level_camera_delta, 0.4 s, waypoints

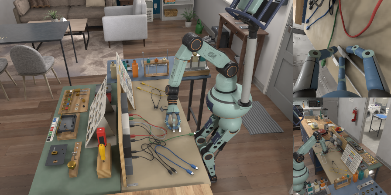R 157 1086 1222, 1 69 -73, -1 73 69, 27, tips 0 -22 147, 19 10 146, -19 10 146. Base. Camera 1965, -1 57 82, 100 2 0

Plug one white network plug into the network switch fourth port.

R500501500500500500490t500505500i496499501m505499500 B500500500
